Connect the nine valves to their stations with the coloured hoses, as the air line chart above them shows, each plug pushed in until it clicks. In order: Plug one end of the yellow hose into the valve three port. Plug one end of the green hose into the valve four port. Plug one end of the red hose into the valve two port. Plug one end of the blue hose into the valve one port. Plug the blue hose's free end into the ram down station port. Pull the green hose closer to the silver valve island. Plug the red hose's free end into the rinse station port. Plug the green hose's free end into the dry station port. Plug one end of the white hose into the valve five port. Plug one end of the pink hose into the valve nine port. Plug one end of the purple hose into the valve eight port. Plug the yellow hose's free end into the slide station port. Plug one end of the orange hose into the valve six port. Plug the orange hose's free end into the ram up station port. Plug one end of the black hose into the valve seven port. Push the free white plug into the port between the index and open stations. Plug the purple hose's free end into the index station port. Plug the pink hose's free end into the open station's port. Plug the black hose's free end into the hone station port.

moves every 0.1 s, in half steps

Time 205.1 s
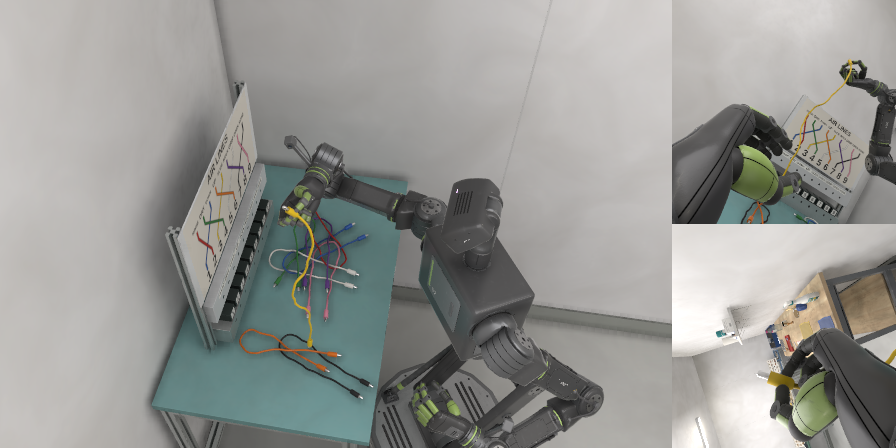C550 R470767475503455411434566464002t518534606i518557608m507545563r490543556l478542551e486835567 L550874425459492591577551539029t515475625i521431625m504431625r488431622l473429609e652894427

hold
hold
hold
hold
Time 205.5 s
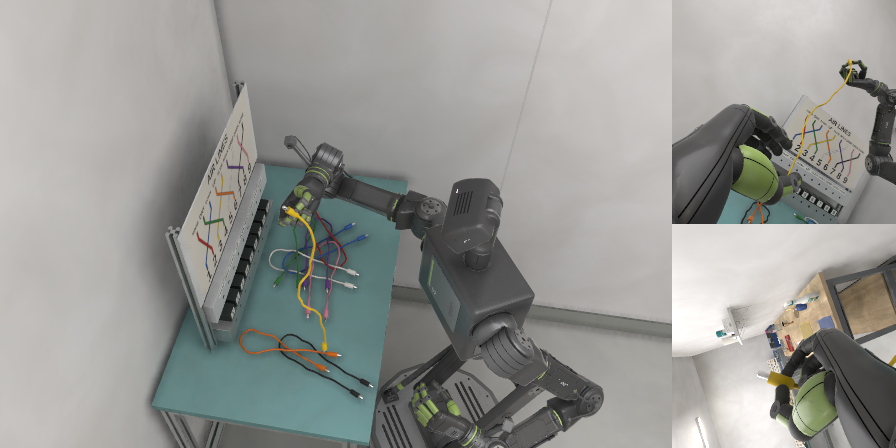C550 R470767475503455411434566464002t518534606i518557608m507545563r490543556l478542551e486835567 L550874425459492591577551539029t515475625i521431625m504431625r488431622l473429609e652894427

hold
hold
hold
hold
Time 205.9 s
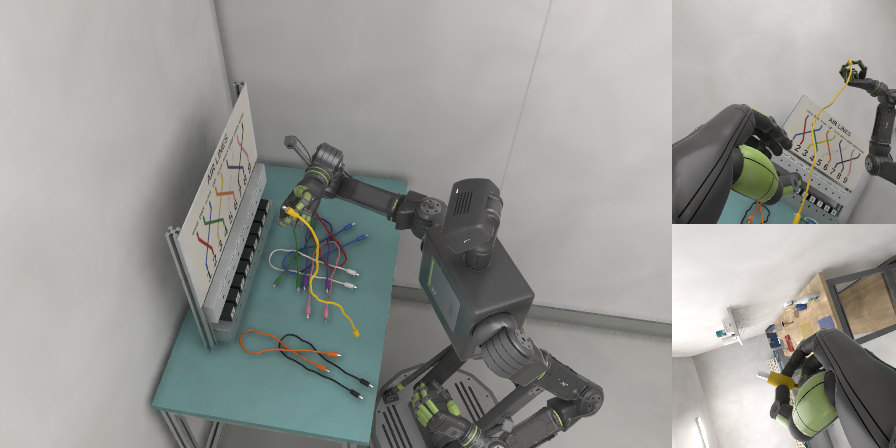C550 R470767475503455411434566464002t518534606i518557608m507545563r490543556l478542551e486835567 L550874425459492591577551539029t515475625i521431625m504431625r488431622l473429609e652894427

hold
hold
hold
hold
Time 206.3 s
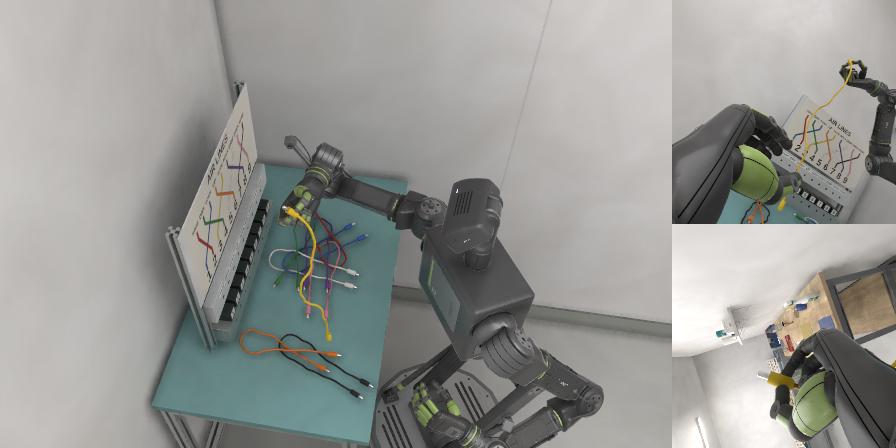C550 R470767475503455411434566464002t518534606i518557608m507545563r490543556l478542551e486835567 L550874425459492591577551539029t515475625i521431625m504431625r488431622l473429609e652894427

hold
hold
hold
hold
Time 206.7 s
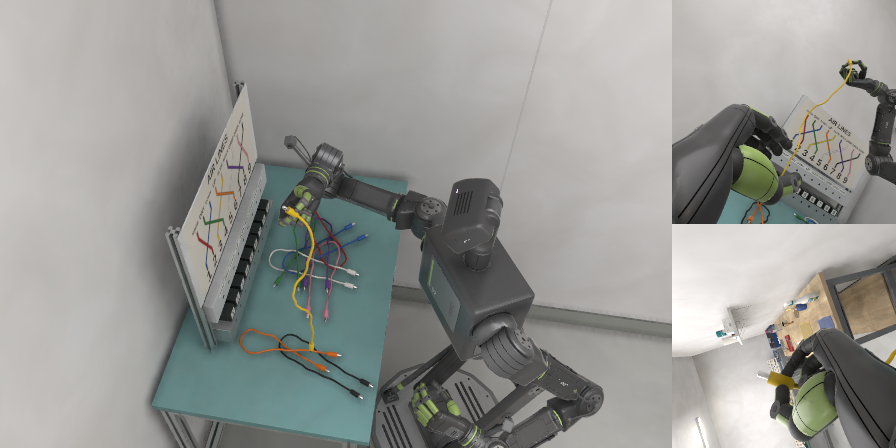C550 R470767475503455411434566464002t518534606i518557608m507545563r490543556l478542551e486835567 L550874425459492591577551539029t515475625i521431625m504431625r488431622l473429609e652894427

hold
hold
hold
hold
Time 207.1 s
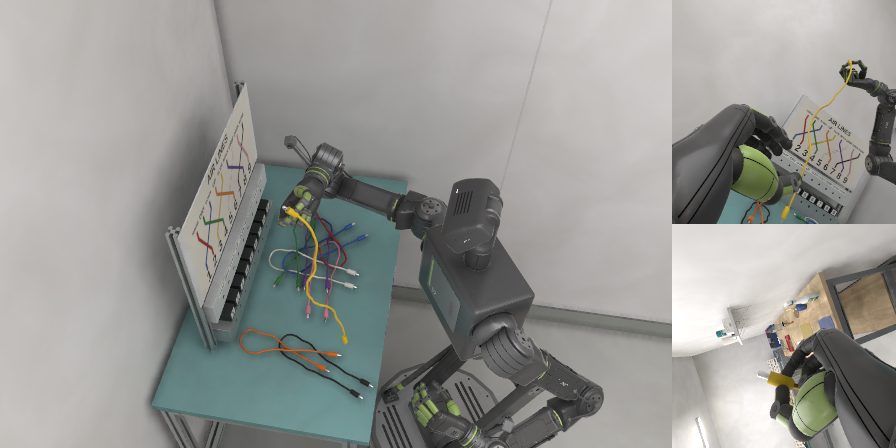C550 R470767475503455411434566464002t518534606i518557608m507545563r490543556l478542551e486835567 L550874425459492591577551539029t515475625i521431625m504431625r488431622l473429609e652894427

hold
hold
hold
R512506507504496499500
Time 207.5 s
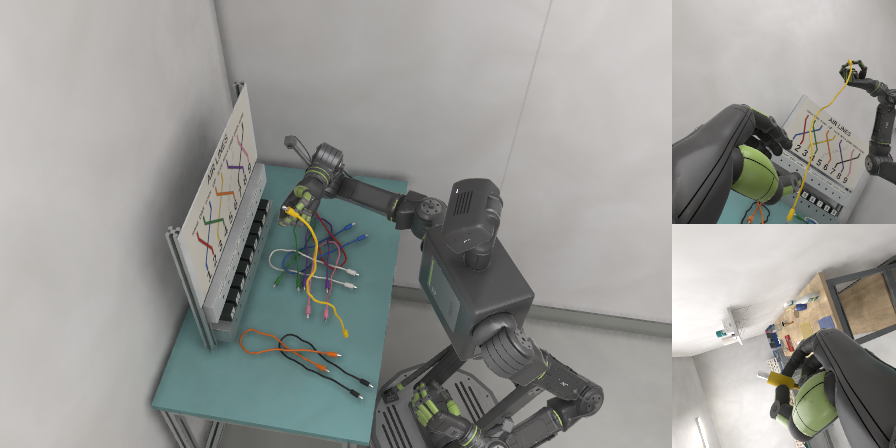C550 R470767475503455411434566464002t518534606i518557608m507545563r490543556l478542551e486835567 L550874425459492591577551539029t515475625i521431625m504431625r488431622l473429609e652894427

R524514516506490498500
R534520523506484500500
R542524527509478501500
R552532534511474503500
